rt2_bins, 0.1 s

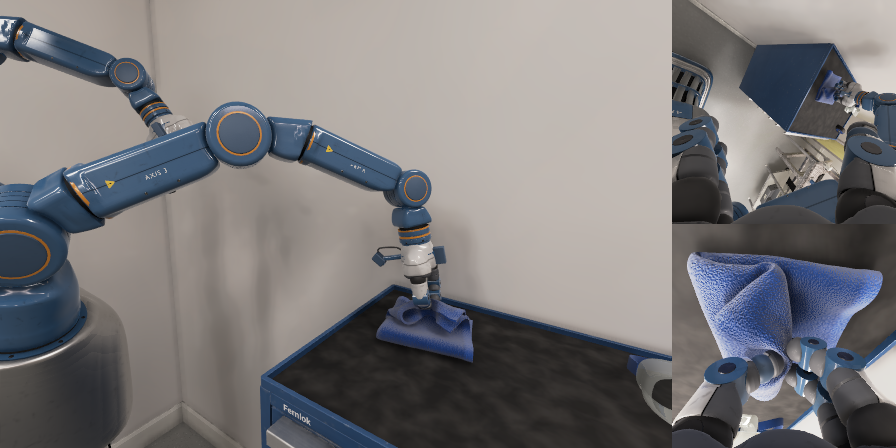R 511 -602 1025, 6 -23 -97, 98 22 1, 1, tips 0 -12 111, 15 12 114, -15 12 115. L 339 -117 1261, 23 -53 -82, 50 -66 56, 115, tips 0 72 116, 15 -71 117, -15 -71 117. Camera -103 -807 1305, 81 55 -21, 57 -82 2

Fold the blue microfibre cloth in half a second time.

0 131 129 124 126 128 128 255 128 128 128 128 128 128 128 128 128 128 128 128 128 128 128 0 128 128 128 128 128 128 128 128 128
